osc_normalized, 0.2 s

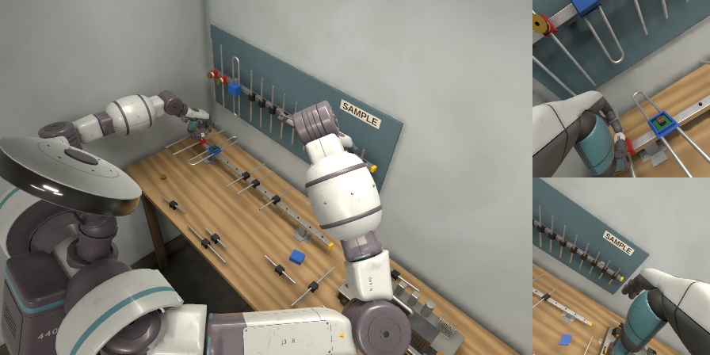R 688 -157 505, 0 0 -100, 100 0 0, 119, tips 21 -14 152, 30 130 154, 6 130 155. L 798 629 120, 5 -3 -100, -100 0 -5, 6, tips 25 -38 133, 27 -74 135, 9 -56 78. Base. Camera 10 -599 1211, 51 52 -68, 74 -68 4

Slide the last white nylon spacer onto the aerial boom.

[0.000, 0.000, 0.000, 0.000, 0.000, 0.000, -1.00, 0.000, 0.000, 0.000, 0.000, 0.000, 0.000, 0.000, 0.000, 0.000, 0.005, 0.008, -0.008, 0.000, 0.000, 0.000, 1.00, 0.000, 0.000, 0.000, 0.000, 0.000, 0.000, 0.000, 0.000, 0.000, 0.000, 0.000, 0.000]
